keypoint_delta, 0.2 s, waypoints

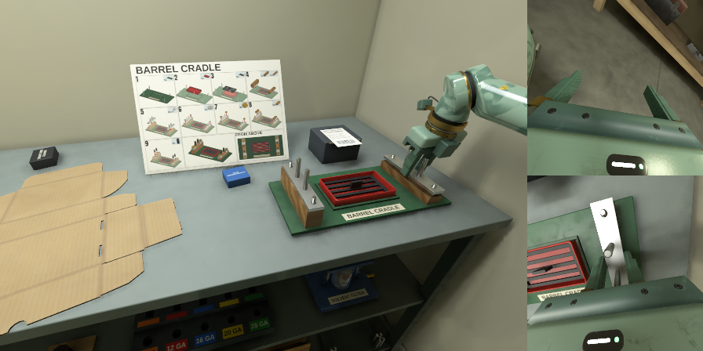R 376 327 505, -5 98 19, 97 0 25, 31. L -285 850 -420, 29 51 -81, -82 -31 -48, 110. Base. Head -14 34. Camera 1233, 0 56 83, 100 0 0

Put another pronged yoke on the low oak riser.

R500506499530499508470500493 L500500500 B500500500
